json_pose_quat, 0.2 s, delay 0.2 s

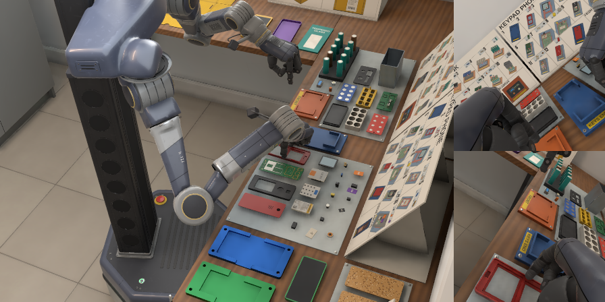R 409 -79 785, -13 6 -99, 37 93 1, 20, tips 15 22 124, 15 71 125, 6 44 69, -10 40 62, -21 39 55. L 408 116 876, 28 -14 -95, -85 42 -32, 0, tips 21 -44 80, 17 -48 125, 6 -44 74, -10 -40 66, -22 -38 59. Base. Camera 439 -1351 1992, -11 72 -69, 99 10 -6
{"right": {"position": [0.409, -0.079, 0.785], "rotation": [0.069, -0.190, -0.979, -0.018], "gripper": 0.020, "thumb": [0.015, 0.022, 0.124], "index": [0.015, 0.071, 0.125], "middle": [0.006, 0.044, 0.069], "ring": [-0.010, 0.040, 0.062], "little": [-0.021, 0.039, 0.055]}, "left": {"position": [0.408, 0.116, 0.876], "rotation": [0.084, -0.523, 0.837, -0.136], "gripper": 0.000, "thumb": [0.021, -0.044, 0.080], "index": [0.017, -0.048, 0.125], "middle": [0.006, -0.044, 0.074], "ring": [-0.010, -0.040, 0.066], "little": [-0.022, -0.038, 0.059]}, "base": [0.000, 0.000, 0.000]}

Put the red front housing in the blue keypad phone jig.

{"right": {"position": [0.410, -0.079, 0.791], "rotation": [0.069, -0.191, -0.979, -0.017], "gripper": 0.005, "thumb": [0.016, 0.031, 0.123], "index": [0.016, 0.062, 0.124], "middle": [0.006, 0.044, 0.066], "ring": [-0.010, 0.040, 0.058], "little": [-0.021, 0.040, 0.052]}, "left": {"middle": [0.006, -0.043, 0.074], "ring": [-0.010, -0.040, 0.067]}}
